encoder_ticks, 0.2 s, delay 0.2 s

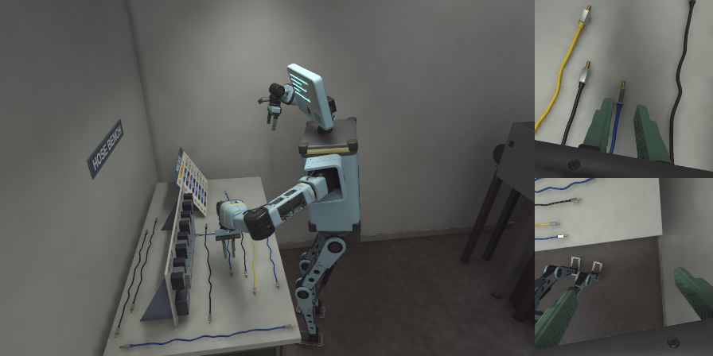R joints 140 73 -98 115 -69 104 -161, 356 -364 429, 14 7 -99, 44 -90 0, 110. L joints 84 56 -98 104 -113 101 -16, 378 404 85, -20 46 -86, 92 39 0, 25. Torso joints 508. Base. Camera -14 1429 1085, 19 -85 -49, -98 -22 1
3637,2877,934,3356,1265,3228,214,110,3004,2688,930,3230,767,3194,1866,25,508,0,0,2048

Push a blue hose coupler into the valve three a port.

3637,2877,934,3356,1265,3228,214,110,2985,2680,924,3213,752,3173,1867,25,508,0,0,2048
